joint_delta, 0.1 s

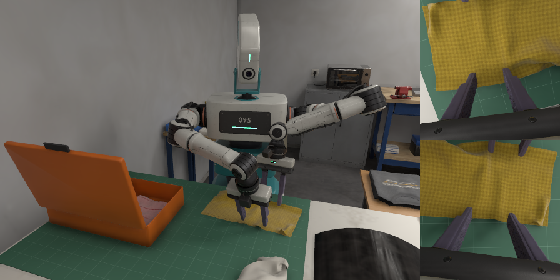R joints 95 -3 -99 53 -58 93 -108, 444 60 33, -39 12 -91, 30 95 0, 66. L joints 123 35 -118 139 -87 64 83, 310 117 30, 15 -4 -99, -27 -96 0, 49. Torso joints 404. Base. Camera 1318 80 629, -92 -18 -34, -18 98 -1

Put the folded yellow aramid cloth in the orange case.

R511518500523493498499503 L493452525486519501537504 B500500500
